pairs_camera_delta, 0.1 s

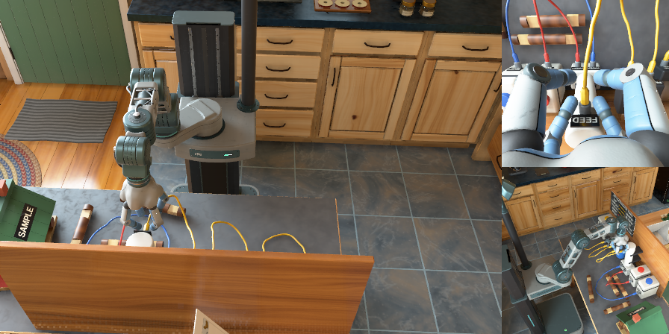R -287 144 1393, -2 70 71, 67 54 -51, 41, tips 0 -30 157, 29 0 157, 0 30 157, -29 0 157. Base. Camera 1401, 1 -68 -73

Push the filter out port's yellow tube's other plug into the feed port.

position x=+1 y=-21 z=-3 rotation rx=-5.8 ry=-0.5 rz=+0.4 grip=+2 thumb thumb_x=+0 thumb_y=-1 thumb_z=+0 index index_x=+1 index_y=+0 index_z=+0 middle middle_x=+0 middle_y=+1 middle_z=+0 ring ring_x=-1 ring_y=+0 ring_z=+0
